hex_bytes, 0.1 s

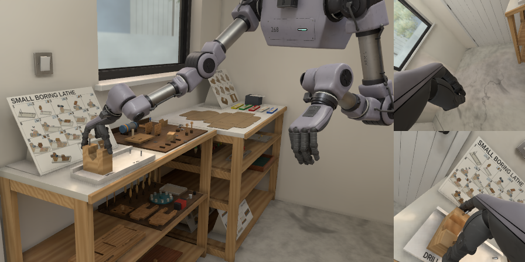R -336 388 1207, 1 100 3, -89 0 46, 96, tips 15 -12 123, 26 104 125, 5 105 125, -12 42 60, -27 38 55. L 284 280 855, 12 99 -12, 85 -4 53, 0, tips 15 -41 124, 21 -51 125, 5 -50 125, -11 -51 122, -29 -52 109. Base. Camera 493, 1 25 97, 100 -4 0

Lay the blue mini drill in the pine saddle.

8008008008008008000007FE81180F8008008008008008008017FE8178047FE811800800800800800800FFF800800800800800800800800800800800800800800800800800800
